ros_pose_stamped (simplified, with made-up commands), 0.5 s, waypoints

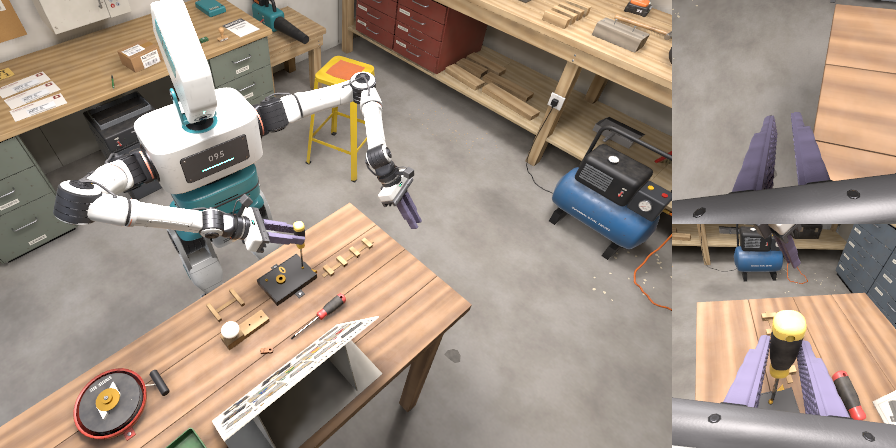R 428 95 1072, 22 82 -53, 97 -24 3, 32. L 530 467 982, 52 25 -82, 43 -90 0, 18. Base. Camera 1171 -279 2103, -53 36 -77, 56 83 0
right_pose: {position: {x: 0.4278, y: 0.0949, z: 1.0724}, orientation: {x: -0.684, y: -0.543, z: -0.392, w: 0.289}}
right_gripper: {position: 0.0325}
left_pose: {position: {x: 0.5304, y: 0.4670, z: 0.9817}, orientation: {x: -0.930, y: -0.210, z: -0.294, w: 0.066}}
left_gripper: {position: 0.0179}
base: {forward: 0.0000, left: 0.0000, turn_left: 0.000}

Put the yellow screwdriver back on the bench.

right_pose: {position: {x: 0.4278, y: 0.0949, z: 1.1074}, orientation: {x: -0.684, y: -0.542, z: -0.393, w: 0.289}}
right_gripper: {position: 0.0215}
left_pose: {position: {x: 0.5304, y: 0.4664, z: 0.9814}, orientation: {x: -0.931, y: -0.207, z: -0.294, w: 0.066}}
